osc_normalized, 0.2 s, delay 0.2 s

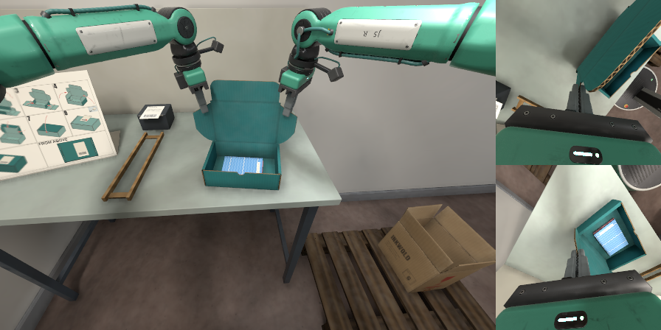R 686 -105 200, 11 11 -99, -84 54 -3, 2. L 702 147 201, 9 -14 -99, -90 -43 -3, 2. Base. Head 1 41. Camera 138 2 465, 75 1 -66, 2 -100 0

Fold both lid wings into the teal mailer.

[-0.058, 0.035, -0.013, 0.037, -0.085, -0.414, 0.99, -0.061, -0.024, -0.016, -0.041, -0.071, 0.406, 1.00, 0.000, 0.000, 0.000, 0.000, 0.000]
